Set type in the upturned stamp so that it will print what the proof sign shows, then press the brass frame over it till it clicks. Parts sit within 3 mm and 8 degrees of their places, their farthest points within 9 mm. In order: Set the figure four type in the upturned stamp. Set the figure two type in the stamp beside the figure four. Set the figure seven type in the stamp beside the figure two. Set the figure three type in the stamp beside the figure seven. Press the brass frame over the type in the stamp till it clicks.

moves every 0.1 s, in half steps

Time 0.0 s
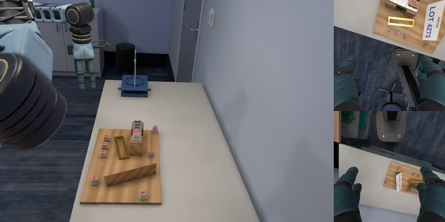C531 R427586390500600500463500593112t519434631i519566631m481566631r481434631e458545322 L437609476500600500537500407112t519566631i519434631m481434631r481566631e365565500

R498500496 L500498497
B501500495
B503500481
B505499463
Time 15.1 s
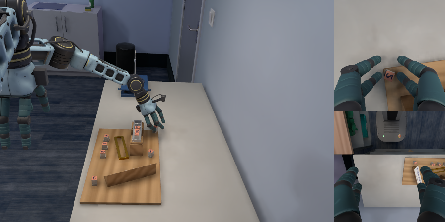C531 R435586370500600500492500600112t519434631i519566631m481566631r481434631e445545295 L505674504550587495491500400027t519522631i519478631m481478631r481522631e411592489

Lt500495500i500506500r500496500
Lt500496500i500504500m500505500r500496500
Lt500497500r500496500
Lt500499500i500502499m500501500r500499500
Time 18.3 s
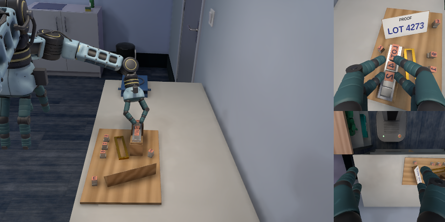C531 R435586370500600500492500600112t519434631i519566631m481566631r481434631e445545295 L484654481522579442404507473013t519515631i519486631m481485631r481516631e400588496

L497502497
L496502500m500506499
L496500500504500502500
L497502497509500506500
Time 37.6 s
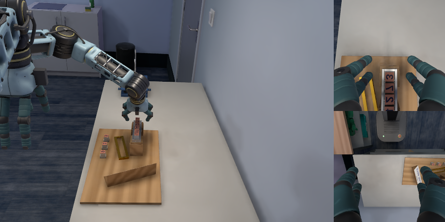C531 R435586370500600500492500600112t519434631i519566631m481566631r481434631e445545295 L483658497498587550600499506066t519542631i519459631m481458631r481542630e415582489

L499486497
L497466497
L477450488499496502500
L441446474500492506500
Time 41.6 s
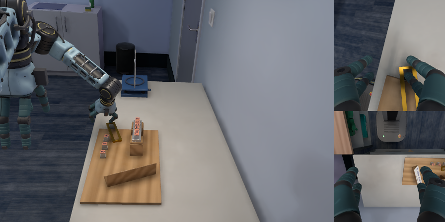C531 R435586370500600500492500600112t519434631i519566631m481566631r481434631e445545295 L442671509473588539594516530061t519539631i519462631m481462631r481538631e393583498

L530486473470488479500t500495500i500505500m500505500r500495500
L535496473467486476500t500499500i500501500m500501500r500499500
L535504471466486473500t500496499i500507499m500507499r500493499
L535506471466486471500t500499500i500501500m500501500r500499500
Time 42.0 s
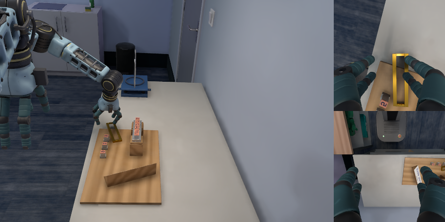C531 R435586370500600500492500600112t519434631i519566631m481566631r481434631e445545295 L448671505483596520593509535052t519535631i519466631m481466631r481534631e391582499

L536508469466486471500t500496499i500506499m500506499r500494499
L536508469468486472500t500499500i500499500m500499500r500501500
L535512471476488475500i500499500m500499500r500501500
L531514476482490482500
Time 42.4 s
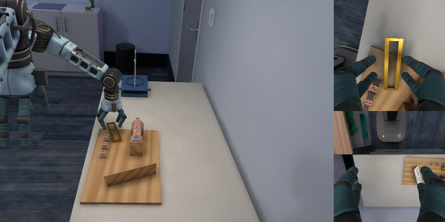C531 R435586370500600500492500600112t519434631i519566631m481566631r481434631e445545295 L455673500497600503591502541050t519533631i519467631m481467631r481533631e389582500

L520512482489494489500
hold
hold
L499498497
hold
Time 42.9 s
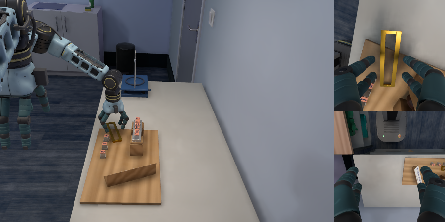C531 R435586370500600500492500600112t519434631i519566631m481566631r481434631e445545295 L457675498500600500590500543051t519533631i519467631m481466631r481534631e390582499

hold
L499510497501508498500
L498522495501512498500
L497530497501512498500
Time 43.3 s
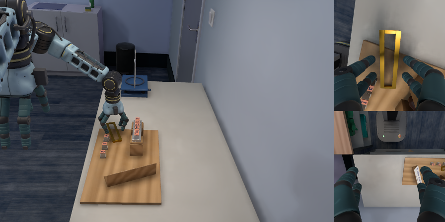C531 R435586370500600500492500600112t519434631i519566631m481566631r481434631e445545295 L457677498500600500592500539051t519533631i519466631m481466631r481534631e390583499

L497526497e517504496
L497518497
hold
hold
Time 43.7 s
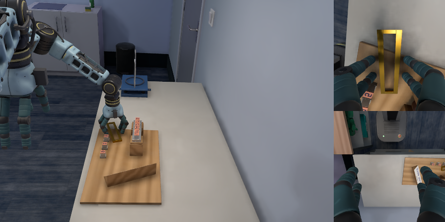C531 R435586370500600500492500600112t519434631i519566631m481566631r481434631e445545295 L457680498501600500593499537051t519533631i519467631m481466631r481534631e392583499

Lt500495500i500505500m500505500r500495500
hold
Lt500495500r500495500
Lt500495500i500505500m500505500r500495500
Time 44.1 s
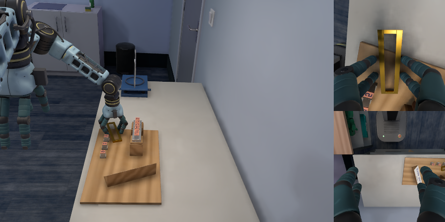C531 R435586370500600500492500600112t519434631i519566631m481566631r481434631e445545295 L457680498500600500593500537043t519528631i519469631m481471631r481529631e392583499

Lt500496500i500505500m500505500r500495500
Lt500501500
Lt500502500i500505500m500500501
Lt500498500i500502500m500502500
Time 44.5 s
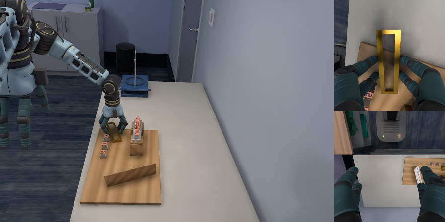C531 R435586370500600500492500600112t519434631i519566631m481566631r481434631e445545295 L457680498500600500593500537039t519528631i519472631m481473631r481526631e392583499

Lt500493499i500507499m500508499r500492499
Lt500492498i500509497m500511497r500489497
L499496497
L500478500t500495499i500510498
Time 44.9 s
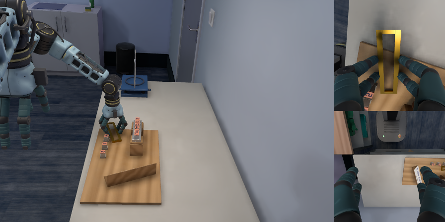C531 R435586370500600500492500600112t519434631i519566631m481566631r481434631e445545295 L457680498500600500593500537035t519524630i519473631m481473631r481525631e392583499

L501452498r500492498
L505418493502508496500i500509498
L510394485503516493500r500491498
L534388470504524491500
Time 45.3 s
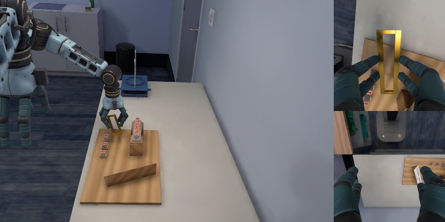C531 R435586370500600500492500600112t519434631i519566631m481566631r481434631e445545295 L458667497503600501595497532035t519525631i519473631m481474631r481525631e387580500

L554398457503528488500
L578420441503532486500
L592438434504532484500
L596456429503530486500
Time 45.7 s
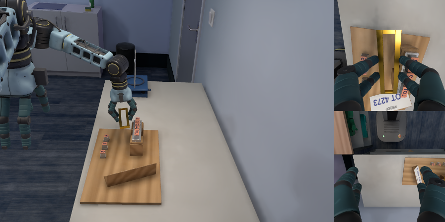C531 R435586370500600500492500600112t519434631i519566631m481566631r481434631e445545295 L471654488511599502598489515035t519525631i519473631m481474631r481525631e391579499

L590472433501526487500e573498480
L569496448499518491500
L542516465500510494500
L520518482
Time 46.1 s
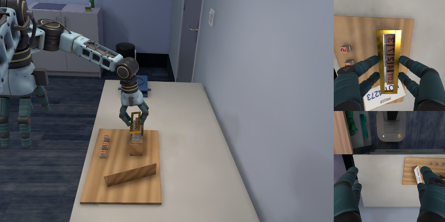C531 R435586370500600500492500600112t519434631i519566631m481566631r481434631e445545295 L482654480515599501599485505035t519525631i519473631m481474631r481525631e401579496

L506512491
hold
hold
hold
hold
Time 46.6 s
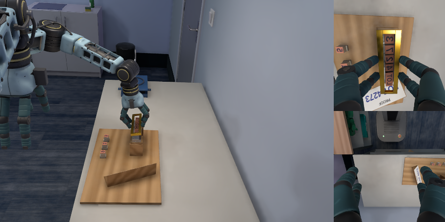C531 R435586370500600500492500600112t519434631i519566631m481566631r481434631e445545295 L483655480516599501599484505035t519525631i519473631m481474631r481525631e402579496

hold
hold
hold
L497496497
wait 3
L500504500499502497500
L502512501500502496500
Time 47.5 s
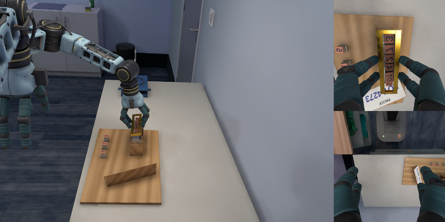C531 R435586370500600500492500600112t519434631i519566631m481566631r481434631e445545295 L483656480516599501599484505035t519525631i519473631m481474631r481525631e402579496

L500514500500502496500
L500512500
L498508499
L499504497
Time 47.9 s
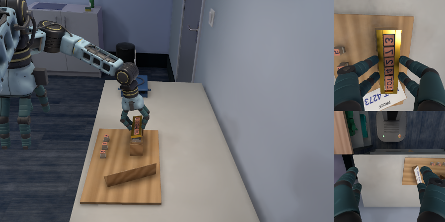C531 R435586370500600500492500600112t519434631i519566631m481566631r481434631e445545295 L483658480518598500598482504035t519525631i519473631m481474631r481525631e402580496

L501500498
L501500498
L503500499500500506500
L502502496500500515500
